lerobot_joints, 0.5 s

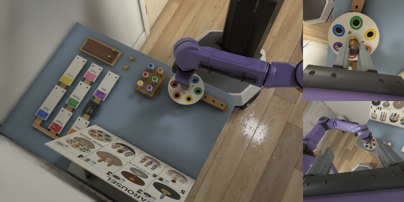R joints 144 63 85 122 121 70 -5, 355 -66 583, 24 75 -61, 83 -49 -27, 94. L joints 64 44 97 108 37 103 147, 450 139 102, 0 0 -100, 90 44 0, 22. Torso joints 809. Camera 775 455 1137, -17 -31 -93, -75 66 -9
{"right_j1.pos": 143.5, "right_j2.pos": 63.4, "right_j3.pos": 84.6, "right_j4.pos": 122.2, "right_j5.pos": 120.6, "right_j6.pos": 70.1, "right_j7.pos": -5.4, "right_grip.pos": 100, "left_j1.pos": 63.9, "left_j2.pos": 43.6, "left_j3.pos": 97.4, "left_j4.pos": 107.7, "left_j5.pos": 36.5, "left_j6.pos": 103.2, "left_j7.pos": 147.3, "left_grip.pos": 24, "t1.pos": 809.2}

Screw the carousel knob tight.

{"right_j1.pos": 143.5, "right_j2.pos": 63.4, "right_j3.pos": 84.5, "right_j4.pos": 122.1, "right_j5.pos": 120.5, "right_j6.pos": 70.1, "right_j7.pos": -5.5, "right_grip.pos": 100, "left_j1.pos": 68.3, "left_j2.pos": 43.9, "left_j3.pos": 92.3, "left_j4.pos": 107.7, "left_j5.pos": 40.6, "left_j6.pos": 99.2, "left_j7.pos": 120.7, "left_grip.pos": 0, "t1.pos": 809.3}
